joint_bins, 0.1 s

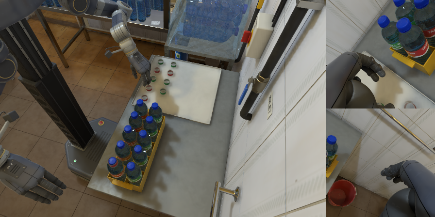R joints 88 63 -50 108 69 -97 2, 399 -430 358, 0 0 -100, 100 0 0, 96, tips 15 -12 123, 21 106 124, 4 106 125, -13 107 122, -28 104 102. L joints 69 53 -100 126 32 -75 38, 401 146 200, 0 0 -100, -95 31 0, 50, tips 15 -14 124, 23 -79 125, 6 -79 125, -9 -40 66, -21 -39 60. Torso joints 730. Base. Camera 790 -457 995, -23 51 -83, 92 40 -1

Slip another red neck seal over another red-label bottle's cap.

128 128 128 128 128 128 128 255 128 128 128 128 128 128 128 128 128 128 128 128 128 128 128 141 124 110 120 117 143 126 131 128 128 128 128 128 128 128 128 128 128 128 128 128 128 128 128 128 128 128
